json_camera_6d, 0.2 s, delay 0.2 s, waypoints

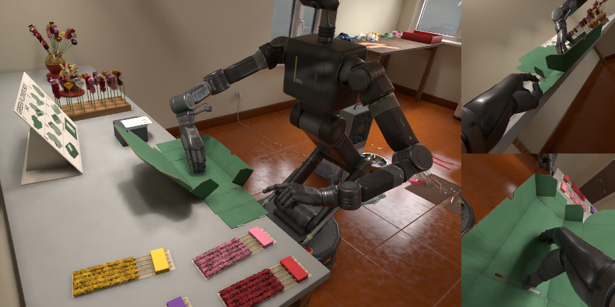R -136 28 1252, -13 81 57, 51 54 -66, 96, tips 16 -12 123, 21 105 124, 4 107 126, -13 107 122, -28 104 102. L 155 170 1065, -69 59 42, 72 64 28, 0, tips 33 -77 95, 29 -110 121, 6 -40 64, -9 -38 59, -21 -37 55. Base. Camera 1439, 6 -87 -50
{"right": {"position": [-0.136, 0.028, 1.252], "rotation": [0.848, -0.207, 0.487, 0.514, 0.544, -0.663], "gripper": 0.096, "thumb": [0.016, -0.012, 0.123], "index": [0.021, 0.105, 0.124], "middle": [0.004, 0.107, 0.126], "ring": [-0.013, 0.107, 0.122], "little": [-0.028, 0.104, 0.102]}, "left": {"position": [0.155, 0.170, 1.065], "rotation": [0.101, -0.491, 0.865, 0.715, 0.640, 0.280], "gripper": 0.000, "thumb": [0.033, -0.077, 0.095], "index": [0.029, -0.110, 0.121], "middle": [0.006, -0.040, 0.064], "ring": [-0.009, -0.038, 0.059], "little": [-0.021, -0.037, 0.055]}, "base": [0.000, 0.000, 0.000]}

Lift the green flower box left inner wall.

{"right": {"position": [-0.137, 0.034, 1.262], "rotation": [0.853, -0.215, 0.476, 0.504, 0.578, -0.642], "gripper": 0.088, "thumb": [0.015, -0.012, 0.123], "index": [0.021, 0.106, 0.124], "middle": [0.006, 0.097, 0.127], "ring": [-0.013, 0.107, 0.122], "little": [-0.028, 0.104, 0.102]}, "left": {"position": [0.184, 0.192, 1.078], "rotation": [-0.022, -0.498, 0.867, 0.669, 0.637, 0.383], "gripper": 0.000, "thumb": [0.033, -0.078, 0.095], "index": [0.028, -0.111, 0.121], "middle": [0.005, -0.040, 0.064], "ring": [-0.009, -0.038, 0.059], "little": [-0.022, -0.037, 0.055]}, "base": [0.000, 0.000, 0.000]}
